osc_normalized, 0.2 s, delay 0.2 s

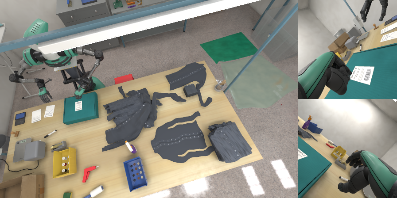R 513 -116 219, 57 11 -82, 80 16 58, 63, tips 15 8 125, 21 85 125, 4 85 125, -12 86 121, -27 87 110. L 554 164 166, 30 -34 -89, -57 68 -46, 0, tips 21 -44 80, 17 -47 124, 7 -43 74, -10 -41 66, -22 -39 60. Base. Camera 1407 835 1450, -44 4 -90, 24 97 -8

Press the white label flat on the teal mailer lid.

[0.000, 0.000, 0.000, 0.000, 0.000, 0.000, -0.30, 0.000, 0.000, 0.000, 0.000, 0.000, 0.000, 0.000, 0.000, 0.000, 0.000, 0.000, 0.000, 0.000, 0.000, 0.000, 0.007, 0.176, 0.096, -0.020, -0.020, 0.212, 1.00, 0.000, 0.000, 0.000, 0.000, 0.000, 0.000, 0.000, 0.000, 0.000, 0.000, 0.000, 0.000, 0.000, 0.000, 0.000, 0.000, 0.000, 0.000]
